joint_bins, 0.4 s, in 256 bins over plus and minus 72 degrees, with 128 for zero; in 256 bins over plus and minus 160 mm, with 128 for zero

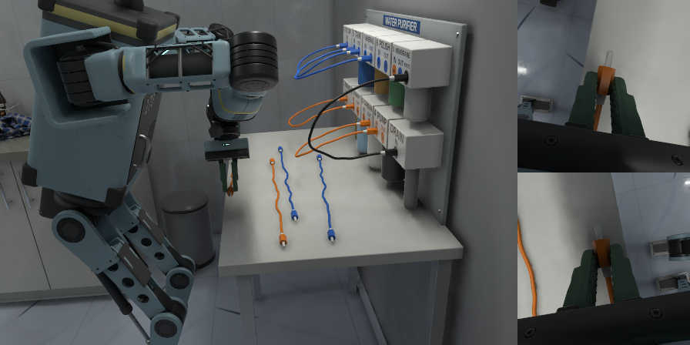R joints 115 10 -121 123 -93 89 22, 295 -128 70, 2 -47 -88, -100 -2 -1, 15. L joints 108 58 -120 140 -118 99 -2, 288 332 70, 0 47 -88, 100 1 0, 15. Torso joints 454. Base. Camera 391 -1135 529, -2 92 -39, 100 -1 -7

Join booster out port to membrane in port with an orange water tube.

135 132 130 132 129 130 117 0 129 118 134 125 135 130 130 0 128 128 128 128
